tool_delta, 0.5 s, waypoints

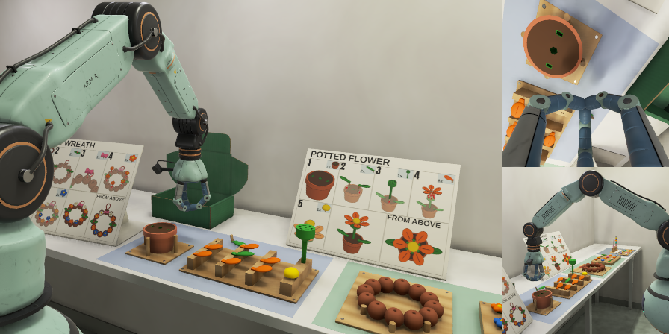R -161 359 1071, -2 100 4, 50 -2 87, 0, tips 0 -8 133, 7 3 134, -6 3 133. Base. Camera 457, 1 21 98, 100 -3 0

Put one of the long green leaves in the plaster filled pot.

R452544536502474479519t500492500i509505499m490505499 B500500500
